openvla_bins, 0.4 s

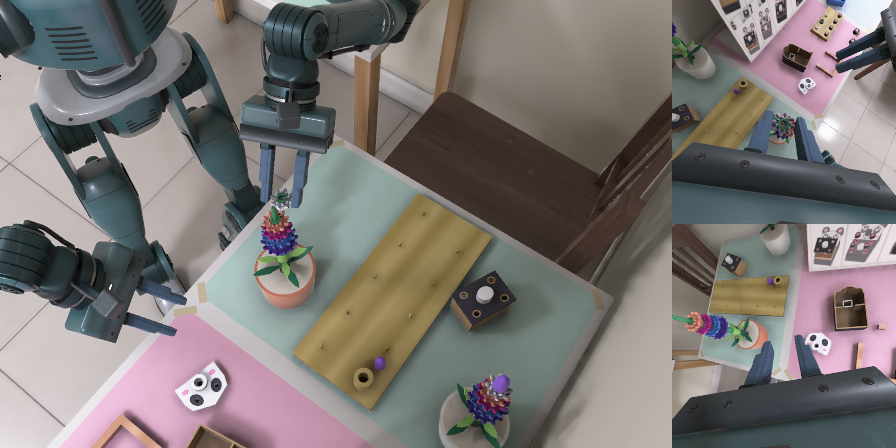R -215 117 872, 62 38 68, -27 93 -27, 30. L -71 -39 883, -12 89 43, -97 -19 13, 30. Camera 1041, -2 -48 -88

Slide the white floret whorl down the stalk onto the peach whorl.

128 128 128 128 128 128 70 120 128 127 129 129 131 64
